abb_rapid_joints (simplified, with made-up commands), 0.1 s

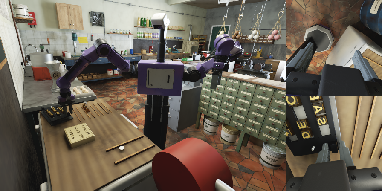R joints 137 22 -53 98 47 -51 64, 328 -619 64, 0 -1 -100, -77 63 0, 26. L joints 170 56 36 111 -10 -118 138, 400 289 338, 1 0 -100, 87 -50 1, 94. Torso joints 754. Base. Camera 1220 -46 562, -93 -6 -36, -8 100 3
T_ROB_R: MoveAbsJ [136.6,21.6,-53.1,98.3,47.2,-51.1,64.4], v10, fine, tool0;
T_ROB_R: g_MoveTo 25.6;
T_ROB_L: MoveAbsJ [170.1,55.6,35.9,111.5,-10.0,-118.2,137.9], v10, fine, tool0;
T_ROB_L: g_MoveTo 94.0;
Set_torso [753.6];
Set_base [0.0,0.0,0.0];

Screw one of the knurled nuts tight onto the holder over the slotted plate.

T_ROB_R: MoveAbsJ [139.6,15.3,-53.4,101.4,47.5,-54.4,64.2], v300, fine, tool0;
T_ROB_L: MoveAbsJ [170.1,55.7,35.8,111.4,-10.0,-118.3,137.8], v10, fine, tool0;
